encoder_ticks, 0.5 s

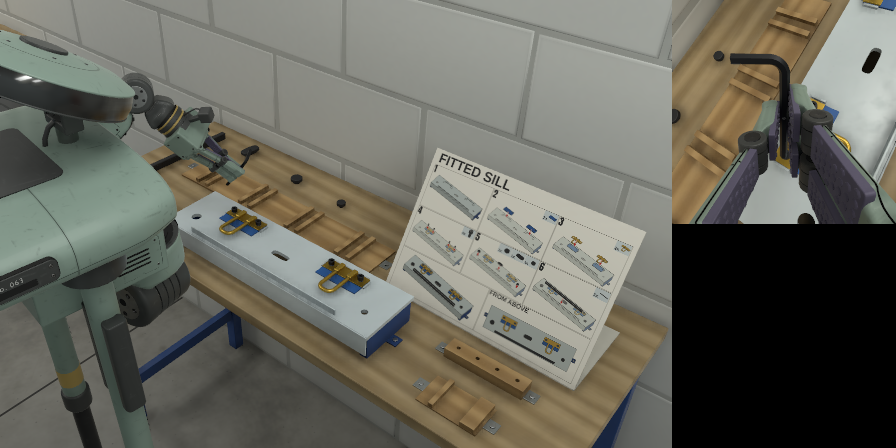R joints -108 77 50 125 61 88 35, 542 195 192, 55 -44 -71, -77 -61 -21, 6. Torso joints 618. Base. Camera -156 -898 976, 54 60 -59, 75 -67 1
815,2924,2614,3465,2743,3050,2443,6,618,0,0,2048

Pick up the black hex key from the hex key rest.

742,2626,2660,3427,2691,2964,2486,0,618,0,0,2048
